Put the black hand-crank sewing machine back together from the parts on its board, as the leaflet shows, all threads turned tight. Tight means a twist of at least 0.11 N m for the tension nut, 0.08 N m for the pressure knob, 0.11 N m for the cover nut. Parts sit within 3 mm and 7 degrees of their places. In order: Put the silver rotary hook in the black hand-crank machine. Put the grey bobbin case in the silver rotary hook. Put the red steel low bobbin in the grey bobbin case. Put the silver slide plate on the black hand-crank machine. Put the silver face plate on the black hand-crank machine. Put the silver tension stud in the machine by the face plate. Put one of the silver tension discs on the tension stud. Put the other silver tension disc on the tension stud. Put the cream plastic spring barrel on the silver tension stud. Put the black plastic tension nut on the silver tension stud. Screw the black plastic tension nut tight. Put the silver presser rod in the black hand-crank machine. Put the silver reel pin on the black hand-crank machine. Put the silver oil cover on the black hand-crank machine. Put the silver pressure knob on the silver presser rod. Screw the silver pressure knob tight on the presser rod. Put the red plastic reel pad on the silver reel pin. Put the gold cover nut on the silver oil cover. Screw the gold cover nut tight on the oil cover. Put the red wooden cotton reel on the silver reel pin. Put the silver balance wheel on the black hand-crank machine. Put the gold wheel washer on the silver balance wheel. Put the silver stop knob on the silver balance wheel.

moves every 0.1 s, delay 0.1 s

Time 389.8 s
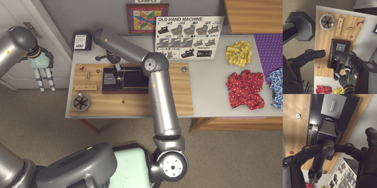C570 R462744381503600498467503594017t500479629i523579645m500514629r477578645e511654330 L397689346499600500492500600016t500517629i523397629m500484630r477398629e373613274

R500499499500518499500
R500499499500518499500e494501499
R501499499500517500500
R500499499500511500500
Rt500515490i500499500m500481490
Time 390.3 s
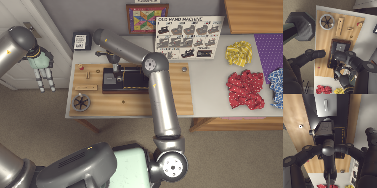C570 R463744381503600498501502600017t500480629i523579645m500514629r477578645e511654330 L397689346499600500492500600016t500517629i523397629m500484630r477398629e373613274

R500499499
hold
Rt500512493m500485493
R500499499499496500500t500504498m500494498
R500499499499491500500t500499500m500499500
R499500499499484500500m500501500
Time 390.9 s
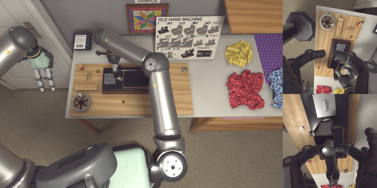C570 R463744381503600497503502600017t500479629i523578645m500514630r477578645e511654330 L397689346499600500492500600016t500517629i523397629m500484630r477398629e373613274

R499500499499475500500t500499500
R500499498499463501500m500501500e492491496
R500499498499454501500t500498499m500503499
R500499498499450501500t500496499m500505499
R501499498498448501500t500496499m500504500
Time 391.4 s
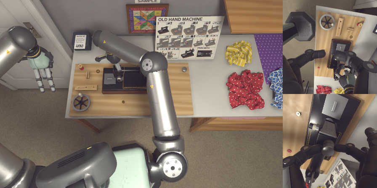C570 R462744380503600497449504586022t500477630i523578645m500516630r477578645e509650329 L396689346500600500492500600016t500517629i523397629m500484630r477398629e373613274

R501499498498448501500t500497499m500502500e496500499
R500499498498449501500t500501500i500510495m500502501r500509495e498505501
R501500497498449501500t500503500i500514492r500517491
R501500497499447501500i500514492r500515491e499501500
R501499497499448502500i500513491r500513491e500504502
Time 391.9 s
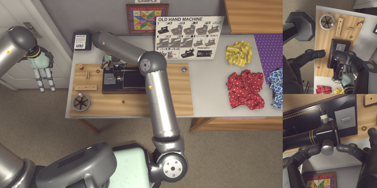C570 R462744380504600497400504507029t500474629i523585642m500520630r477586641e508648328 L396689347500600500492500600016t500517629i523397629m500484630r477398629e373613274

R501499497498451501500i500510493r500510492
R501499498499470500500t500501500i500508494
R501499498500490500500i500505496r500504497
Rt500502500
hold
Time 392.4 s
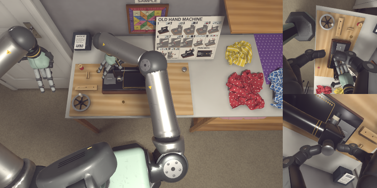C570 R462744379504600497417502444028t500476629i523600631m500521630r477601630e509647327 L396689346500600500492500600016t500517629i523397629m500484630r477398629e373613274

R500499499t500501500i500502498m500499500r500501499
R500499499500503500500m500496500
R500500499500507500500
R500500499500511500500m500496501
R500500499501513500500m500496500
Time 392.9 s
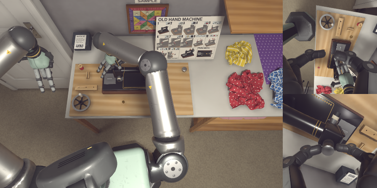C570 R462744380504600497413502450024t500476629i523602629m500518630r477602629e509647327 L396689346500600500492500600016t500517629i523397629m500484630r477398629e373613274

R500499499501515500500m500495500
R501499499501517500500m500495500
R500499499500518500500m500495500
R501500499500518499500t500504499i500500501m500496498
R501500499501517499500t500510496i500498502m500489493r500495504
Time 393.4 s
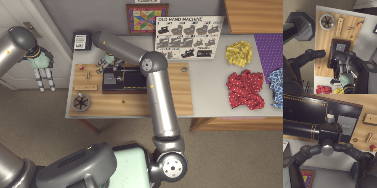C570 R461744380503600497402502478019t500476629i523602629m500513631r477602629e510650328 L396689346500600500492500600016t500517629i523397629m500484630r477398629e373613274

R501499499501518500500t500515492i500494505m500482487r500494505
R501499499501518500500t500516492i500494505m500480486r500494505
R501499499501518499500t500517492i500494505m500479486r500494505
R501499499501517499500t500516492i500494505m500478486r500494505
R501499499500518500500i500493505r500493505e495504501
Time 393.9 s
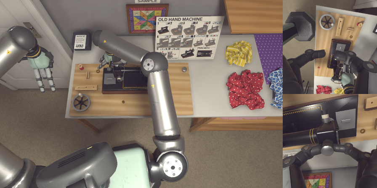C570 R462744380503600497401504512017t500478629i523596634m500513630r477595635e510652329 L396689346500600500492500600016t500517629i523397629m500484630r477398629e373613274

R501499499500518500500i500493504m500478485r500493504
R500499499501518499500i500493504r500493504e494501499
R500499499501518499500i500493504r500493504
R501499499501517499500i500493504r500493504
R501499499500518499500i500493504r500493503e494503500
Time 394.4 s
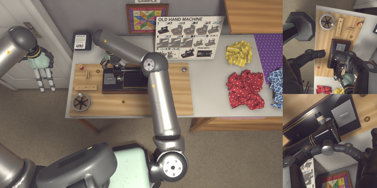C570 R462744380503600497410504544017t500479629i523586641m500513630r477585642e510653330 L397689346500600500492500600016t500517629i523397629m500484630r477398629e373613274

R501499499500518499500i500493503
R501499499501518499500r500496502e493501500
R501499499501517499500
R500499499500512499500
R500499499500508499500
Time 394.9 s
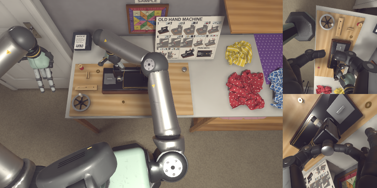C570 R462744381503600497428504570017t500478629i523578645m500513630r477578645e511653330 L396689346500600500492500600016t500517629i523397629m500484630r477398629e373613274

R501499499500500500500
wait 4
Rt500515492m500479486
Rt500507496m500489494
Rt500499500m500499500
Rm500501500
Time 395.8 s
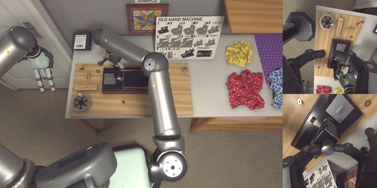C570 R462744381503600497430504571017t500478629i523578645m500513631r477578645e511653330 L396689346500600500492500600016t500517629i523397629m500484630r477398629e373613274

hold
Rt500500499m500501500
Rt500499500i500502499m500502500r500502499
Rt500495500i500505498m500507500r500505498
Rt500494501i500512494m500509500r500514492
Rt500495500i500514492r500514492
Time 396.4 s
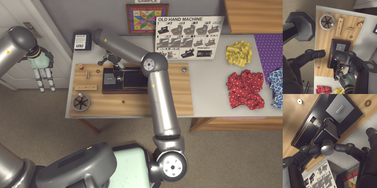C570 R462744381503600497429504571026t500474629i523581643m500518631r477581644e510653330 L396689346500600500492500600016t500517629i523397629m500484630r477398629e373613274

Rt500499500i500513492r500513491
Rt500502499i500512492r500513491
Rt500504500i500509493r500510492
R501496498i500507494
R501491498t500502500r500503497
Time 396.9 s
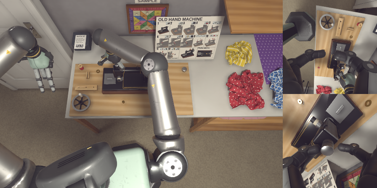C570 R462744381503600497429504571032t500473629i523599632m500523631r477600631e510653330 L396689346500600500492500600016t500517629i523397629m500484630r477398629e373613274

R500487498e495491496
R500486499r500501499e495488494
R501486499
R501488499
R501492499
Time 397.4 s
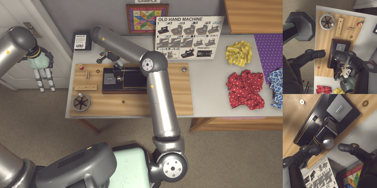C570 R462737381503600497429504571031t500475629i523602629m500523631r477602629e510648328 L396689346500600500492500600016t500517629i523397629m500484630r477398629e373613274

R501496498
hold
hold
R501500499m500499500
R501505499m500498499
R501510499t500503499i500498502m500495498r500498502
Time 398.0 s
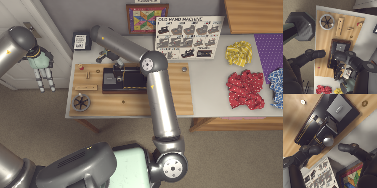C570 R462736381503600497430504571031t500475629i523602629m500523631r477602629e509648328 L396689346500600500492500600016t500517629i523397629m500484630r477398629e373613274

R502512498t500500499i500501500m500499500r500501500
R502512498t500502499i500499501m500497499r500499501
R502511499t500501501i500501499m500501501r500501499
R501510499t500501501
R501506499
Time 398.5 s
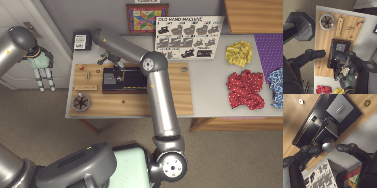C570 R462743381503600497430504571027t500476629i523602630m500520630r477602630e510652329 L396689346500600500492500600016t500517629i523397629m500484630r477398629e373613274

hold
hold
hold
Rm500496500
R501499498500501500500m500495500
R501499499500502500500m500495500
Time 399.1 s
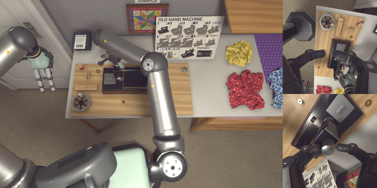C570 R462744381503600497430504571026t500476629i523603629m500519631r477603629e510652329 L396689346500600500492500600016t500517629i523397629m500484630r477398629e373613274

Rm500495500
R500500498500502500500m500495500
R500499498500503500500m500495500
R501499499500503500500t500501499m500499499
R501500498501503500500t500507497i500497503m500492495r500497503
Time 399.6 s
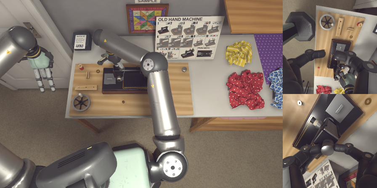C570 R462744381503600497433504574020t500476630i523603629m500514631r477603629e510652330 L396689346500600500492500600016t500517629i523397629m500484630r477398629e373613274

R501500498501505500500t500513494i500495505m500484490r500495505
R501499498500506500500t500516492i500494505m500479486r500494505
R501499499500507500500i500494505r500494505
R501499499500507500500t500515492i500494505m500478486r500492506
R501499498500499500500i500493505r500495504
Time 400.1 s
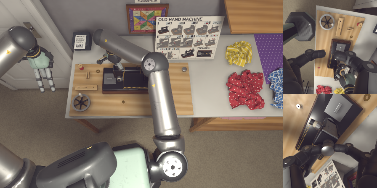C570 R462744381503600497440504580017t500479629i523596635m500513630r477594636e511653330 L396689346500600500492500600016t500517629i523397629m500484630r477398629e373613274

Rr500497502
Ri500495503r500499501
Ri500494503
Ri500494504r500498501
Rt500512494i500496502m500481489r500499501
Rt500505498i500501500m500492497
